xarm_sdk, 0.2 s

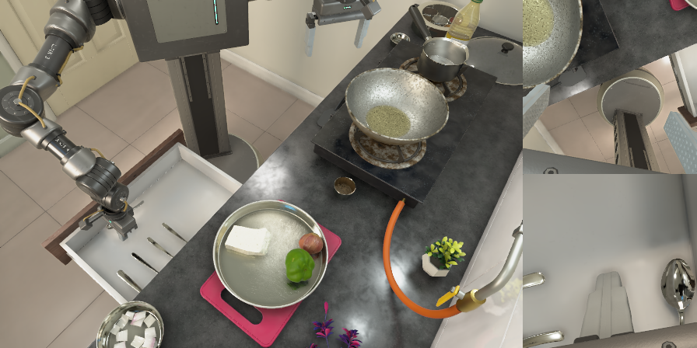R 561 -335 13, 10 -13 -99, -80 -60 0, 0. L 490 290 530, 0 0 -100, 0 -100 0, 110. Camera 1138 -60 1053, -55 15 -82, 26 97 1
right.set_servo_cartesian([561.0, -335.1, 13.0, -179.9, -9.7, -53.0])
right.set_gripper_position(0)
left.set_servo_cartesian([489.7, 290.0, 529.8, 179.9, 0.0, 0.1])
left.set_gripper_position(850)

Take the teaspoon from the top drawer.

right.set_servo_cartesian([560.6, -335.8, 9.8, -180.0, -9.7, -53.0])
right.set_gripper_position(2)
left.set_servo_cartesian([490.4, 289.4, 529.8, 179.9, 0.0, 0.0])
